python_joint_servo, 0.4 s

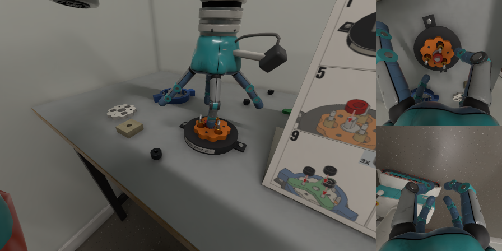R joints -12 51 -101 75 -41 -32 -23, -155 -412 450, -2 0 -100, -89 45 1, 30, tips 0 -22 123, 21 0 123, 0 22 123, -21 0 123. L joints 74 49 -70 120 -98 91 -64, 380 156 891, 3 4 -100, -85 -52 -5, 70, tips 0 45 123, 96 0 108, 0 -39 123, -95 0 110. Torso joints 411. Base. Head 34 34. Camera 150 50 1021, 68 47 -57, 56 -83 0
right.servo_j([-0.205, 0.883, -1.758, 1.301, -0.718, -0.567, -0.409])
right.gripper.move(0.030)
right.move_thumb(0.000, -0.022, 0.123)
right.move_index(0.021, 0.000, 0.123)
right.move_middle(0.000, 0.022, 0.123)
right.move_ring(-0.021, 0.000, 0.123)
left.servo_j([1.296, 0.854, -1.214, 2.089, -1.719, 1.597, -1.113])
left.gripper.move(0.070)
left.move_thumb(0.000, 0.045, 0.123)
left.move_index(0.096, 0.000, 0.108)
left.move_middle(0.000, -0.039, 0.123)
left.move_ring(-0.095, 0.000, 0.110)
torso.move(0.411)
base.move(0.000, 0.000, 0.000)
head.move(0.600, 0.601)

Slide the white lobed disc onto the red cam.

right.servo_j([-0.205, 0.883, -1.758, 1.300, -0.719, -0.565, -0.408])
right.move_middle(0.000, 0.021, 0.124)
left.servo_j([1.230, 1.162, -1.110, 2.316, -1.602, 1.585, -1.124])
left.gripper.move(0.096)
left.move_thumb(0.000, 0.055, 0.123)
left.move_middle(0.000, -0.055, 0.123)
left.move_ring(-0.097, 0.000, 0.108)
head.move(0.598, 0.601)
